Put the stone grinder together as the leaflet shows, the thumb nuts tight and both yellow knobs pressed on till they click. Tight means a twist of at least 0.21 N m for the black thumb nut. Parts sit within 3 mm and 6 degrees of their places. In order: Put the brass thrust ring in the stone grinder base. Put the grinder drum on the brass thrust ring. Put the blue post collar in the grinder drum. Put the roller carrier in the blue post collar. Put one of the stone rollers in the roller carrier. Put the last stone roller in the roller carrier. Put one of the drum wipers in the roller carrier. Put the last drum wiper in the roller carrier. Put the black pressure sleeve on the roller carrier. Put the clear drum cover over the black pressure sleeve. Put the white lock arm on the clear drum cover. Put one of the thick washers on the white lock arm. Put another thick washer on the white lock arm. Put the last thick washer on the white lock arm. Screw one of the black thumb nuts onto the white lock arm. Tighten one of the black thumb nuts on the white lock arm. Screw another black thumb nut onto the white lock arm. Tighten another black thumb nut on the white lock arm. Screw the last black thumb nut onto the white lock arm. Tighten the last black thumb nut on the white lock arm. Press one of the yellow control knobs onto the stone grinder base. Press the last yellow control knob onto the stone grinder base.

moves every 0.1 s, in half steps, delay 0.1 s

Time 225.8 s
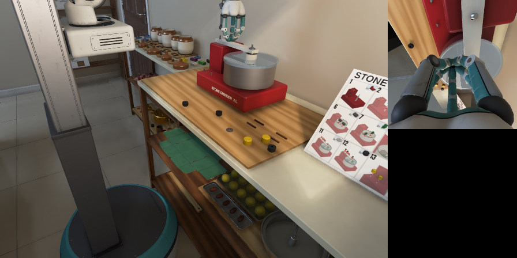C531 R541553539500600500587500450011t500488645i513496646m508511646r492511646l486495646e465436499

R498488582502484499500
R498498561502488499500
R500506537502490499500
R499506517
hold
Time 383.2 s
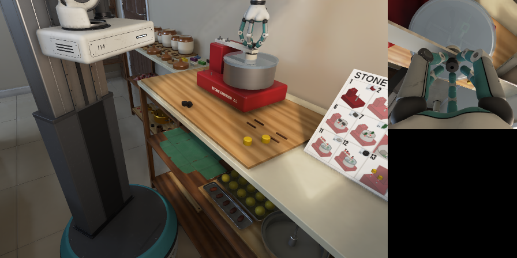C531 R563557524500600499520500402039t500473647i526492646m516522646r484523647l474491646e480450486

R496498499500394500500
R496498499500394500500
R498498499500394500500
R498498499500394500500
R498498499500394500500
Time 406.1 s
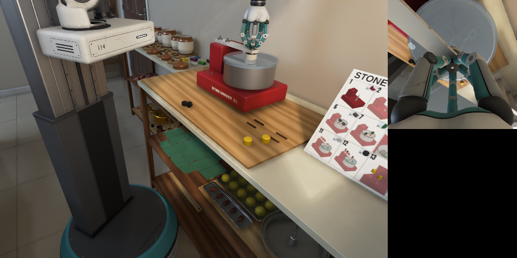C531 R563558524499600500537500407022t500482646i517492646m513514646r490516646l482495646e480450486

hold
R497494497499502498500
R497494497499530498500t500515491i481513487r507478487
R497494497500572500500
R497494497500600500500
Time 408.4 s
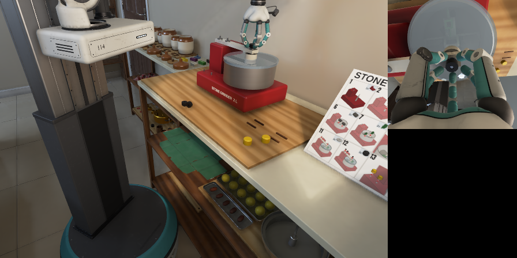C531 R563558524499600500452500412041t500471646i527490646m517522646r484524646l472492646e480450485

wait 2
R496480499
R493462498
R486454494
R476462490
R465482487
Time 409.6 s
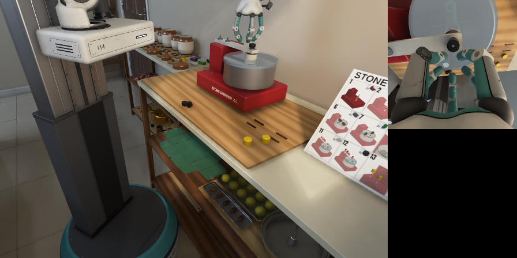C531 R554551520500600501452500412042t500471646i528490646m517524646r483523647l472491646e472441482

hold
hold
Rt500504501i500501501m500500501r500500501l501500501
Rt500515501i501502505m498498503r501500504l502502503
R498498499t500535496i498504507m501502508r503498506l497503508
Rt500546486i497505507m500501508r504498507l497505508
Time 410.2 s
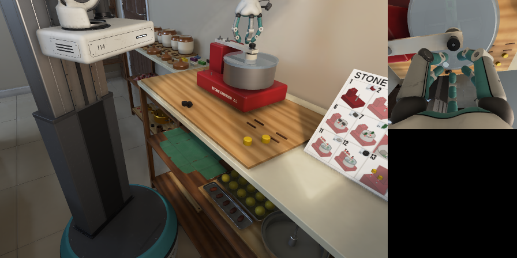C531 R554552520499600500452500412039t500476647i528491648m517524648r483524648l472492648e472441482

Rt500538483m497496504l503506504
Rt500520488m496495501r503498502l505504501
Rt500506496
Rt500499501i498501499m498498499r502498499l503501499
Rt500495504i490502491m497496492r505492492l508501492
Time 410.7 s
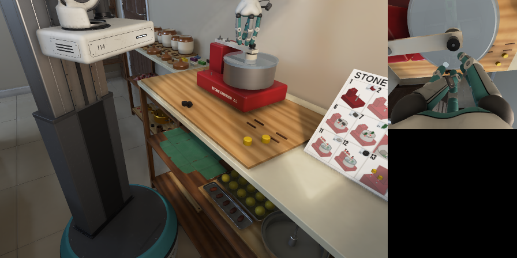C531 R554552520499600500452500412035t500523632i526496655m515522655r487523656l472498655e472441482

Rt500484511i495499476m498496476r501495476l510499476
Rt500481512i499497462m500499461r496502460l502495460
Rt500484510i509494464m504506463r495507465l492493463
Rt500489507i510495479m502507479l488494478
Rt500494503i507497492r498503490
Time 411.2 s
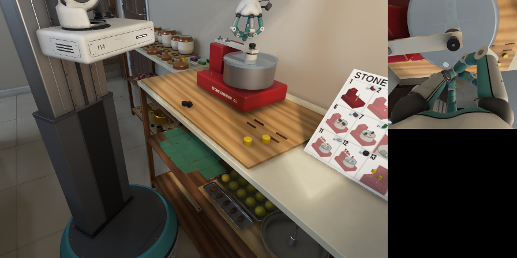C531 R554552520499600500452500412016t500507643i518495617m512516618r487517619l482495617e472441482

Rt500496501i504499497m502503497r498502495
Rl499499499
Rt500487505i494502502l506502502
Rt500487504i494502502l506502502
Rt500486504i494502502l506502502
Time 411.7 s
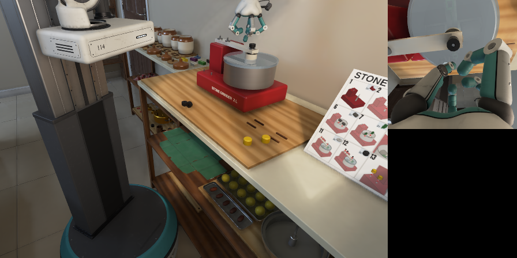C531 R554552520499600500452500412021t500498647i524492609m516522609r484521608l475492609e472441482

Rt500486503i494502502l506502502
Rt500486502i494502502l506502502
Rt500486502i493502501l506502501
Rt500486501i493502501l507502501
Rt500486500i493502501l507502501
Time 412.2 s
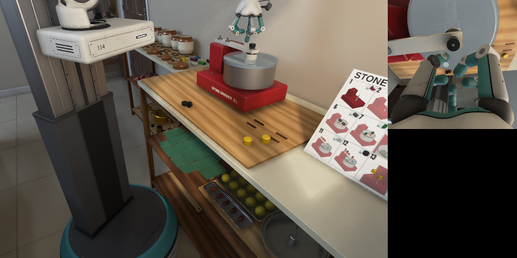C531 R554552520499600500452500412037t500475652i515496613m516522609r484521608l485495613e472441482

Rt500486500i493502501l507502501
Rt500487499i495502501l506502501
Rt500487498i497501503l504501502
Rt500487498i498500503l503501503
Rt500491497i498500504l502500503
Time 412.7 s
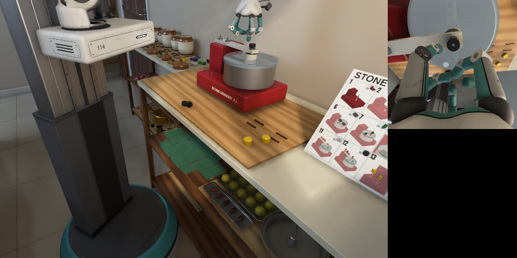C531 R554552520499600500452500412051t500453652i508498616m516522609r484521608l492498617e472441482

Rt500490497i493502500l507502500
Rt500519497i500500504l500499504
Rt500515503i501499505l499499505
Rt500519500i502499505l498498505
Rt500524494i502499505l498499505
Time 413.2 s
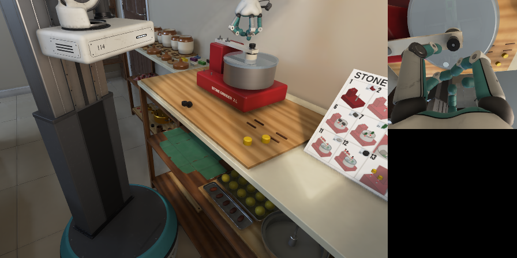C531 R554552520499600500452500412048t500457650i507498623m516522609r484521608l492498624e472441482

Rt500527491i502499505l498499505
Rt500523492i502499505l498499505
Rt500520492i502499505l498499505
Rt500518491i503499505l497499505
Rt500518490i503499505l497499505
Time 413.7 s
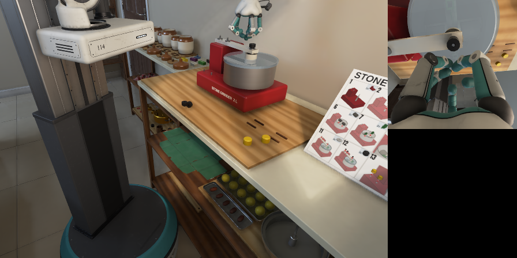C531 R554552520499600500452500412027t500489641i510497631m516522609r484521608l489497632e472441482

Rt500519488i503497505l497497505
Rt500518487i503496505l497497504
Rt500513490i503497504l497498504
Ri503498504l496499504
Ri504499504l496499504
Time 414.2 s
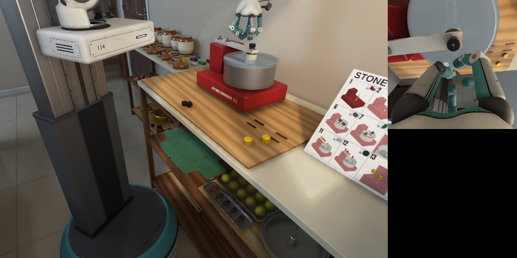C531 R554552520499600500452500412029t500515626i515495639m516522609r484521608l484495640e472441482

Ri504499504l496499504
Ri504499504l496499504
Ri504499504l497499503
Ri503499503l498499502
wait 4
R479506491499490498500
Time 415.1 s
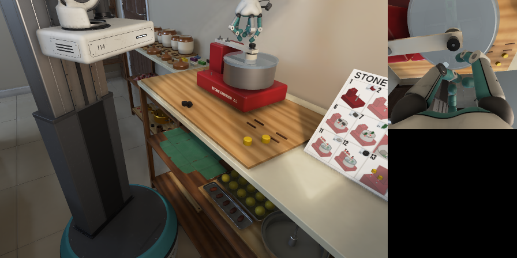C531 R554552520499600500452500412031t500518623i523492647m516522609r484521608l477492647e472441482

R460516482501480498500
R437528474506468498500
R423536470508458498500
R416544466508452498500
R413548464508448498500
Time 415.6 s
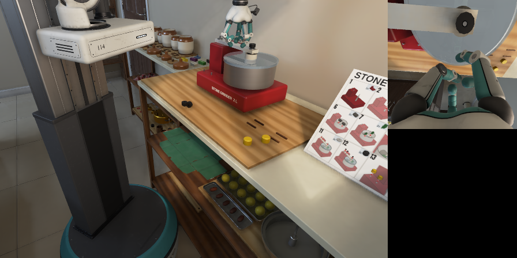C531 R543558516501600504473504404032t500518623i523492647m516522609r484521608l477492647e467435479

R414552466508448500500
R416552466509448502500
R422552468509448502500
R427554469509448502500
R432556471507450502500
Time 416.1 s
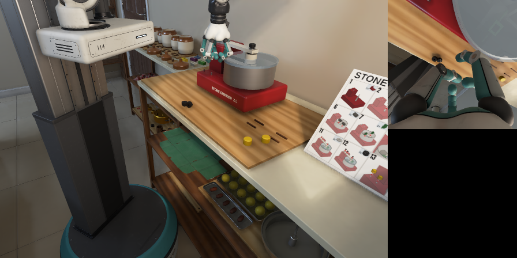C531 R521572507497599511521511403032t500518623i523493647m516522609r484521608l477492647e462431475

R437558474507452504500
R446558478507454504500
R453556480507456504500
R460556482505458503500
R467556486505462503500
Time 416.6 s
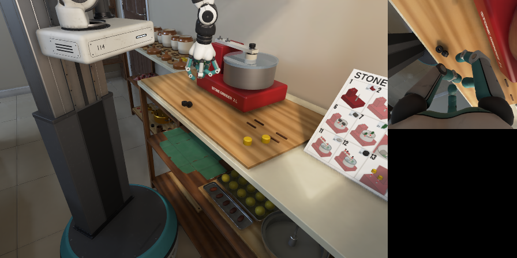C531 R505588500488598515560519422032t500518623i523493647m516522609r484521608l477492647e469435475

R474556491505466505500
R481552493504468505500
R490540494502476501500
R495528497502486499500
R496512499500494500500
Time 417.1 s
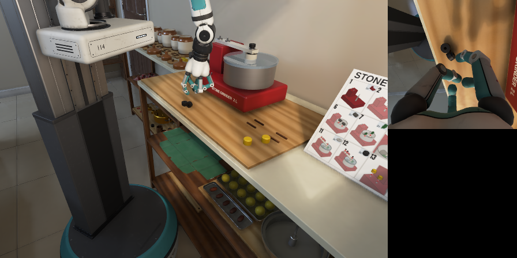C531 R499602498481597514580524445032t500518623i523493647m516522609r484521608l477492647e479445478

R498502499
hold
hold
hold
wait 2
R489518499
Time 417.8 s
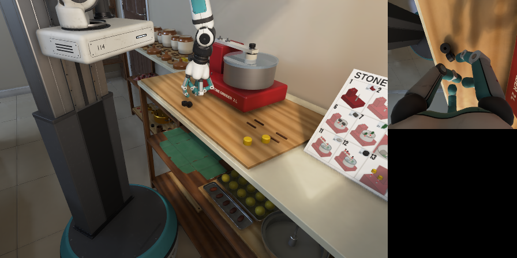C531 R499604498480597513581524447032t500518623i523493647m516522609r484521608l477492647e480447478

R485538498
R487548497501500502500
R493544498
R496534499
R498522499
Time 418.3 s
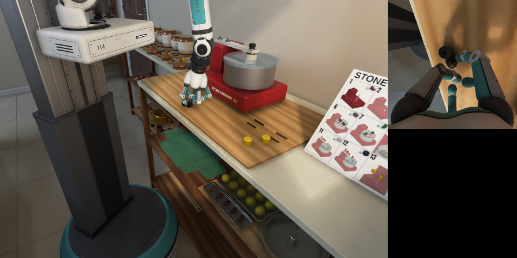C531 R497614498479597513581525447032t500518623i523493647m516522609r484521608l477492647e485454480

R498510499
R498502499
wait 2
Ri493502500l507502500
hold
Ri493502500l507502500
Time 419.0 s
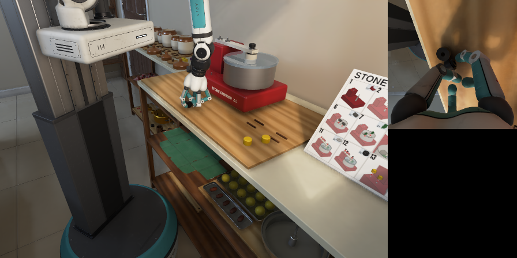C531 R497617498479597513581525447032t500518623i522493647m516522609r484521608l478493647e487457481

Ri493502500l507502500
Ri493502500l507502500
Ri493502499l507503499
Ri493502499l507503499
Ri493502499
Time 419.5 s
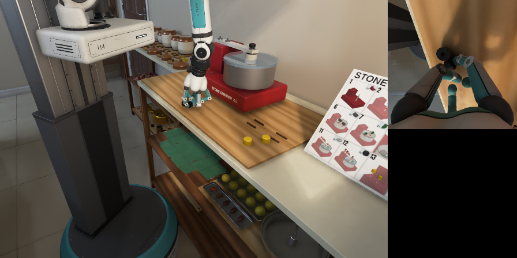C531 R497616498479597513581525447032t500518623i514495648m516522609r484521608l486495648e487457481

Ri493502499l507502499
Rt500500499i490503497l509502497
Rt500500498l510502496
hold
hold
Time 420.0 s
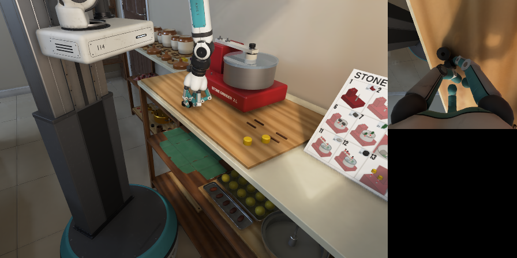C531 R497616498479597513581525447032t500518622i513496650m516522609r484521608l487496650e487456481

R499496498
R501486498
R505476496
R509468495
R509472495
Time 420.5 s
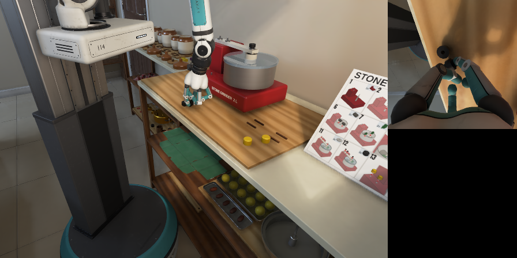C531 R498614497479597513581525447032t500518621i513498651m516522609r484521608l486497650e485454480

R505480496
R501488498
hold
R498498501
hold
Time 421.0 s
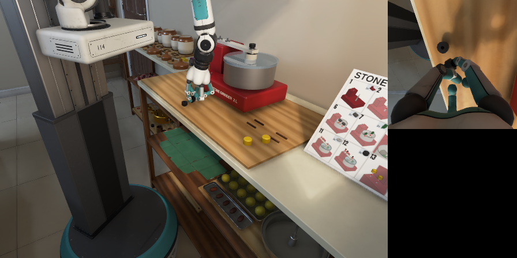C531 R500609497479597513581525447032t500518621i513498651m516522609r484521608l486497650e484451478

hold
hold
R505500488499494498500
R512500478501486498500
R520500467501478498500
R525500462499474498500
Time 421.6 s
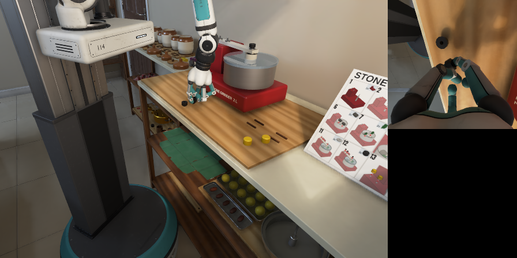C531 R502609494479597513585524453031t500518622i513498651m516522609r484521608l486497650e484452477

R526502459498472499500
R526502459498472501500
R528502459500472500500
R527500457499470498500
R525502458499470498500
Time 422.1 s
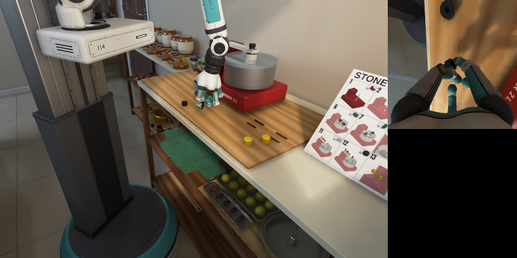C531 R510610483477597507594524476032t500518621i513498651m516522609r484521608l486497650e487454472

R526502459500472500500
R526502459498474501500
R527500461498474501500
R520504467500478500500
R514508475500482500500
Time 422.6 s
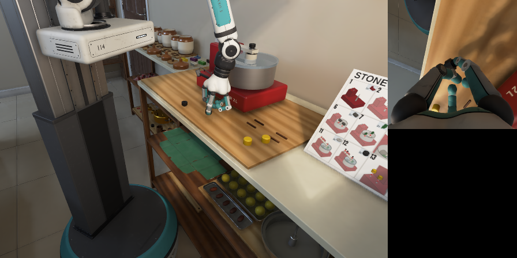C531 R518611472476597500597524501031t500518622i513498651m516522609r484521608l486497650e490457467

R507514488500490500500
R501520496
R498520499
R499514498
R498508499
